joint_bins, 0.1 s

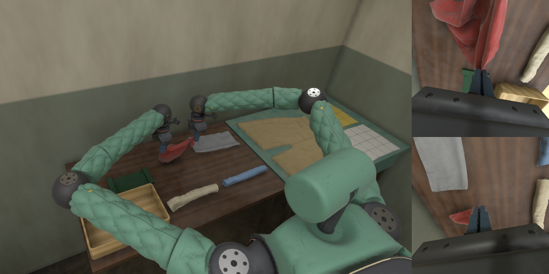R joints 107 16 -111 83 -72 75 -36, 854 65 151, 1 0 -100, -99 -15 -1, 3. L joints 94 47 -92 99 92 -91 -30, 815 250 151, -1 0 -100, -99 -15 0, 3. Torso joints 582. Camera -224 486 1073, 72 -32 -62, -35 -93 7

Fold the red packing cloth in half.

131 129 130 128 130 132 127 3 131 127 131 126 130 124 127 13 128
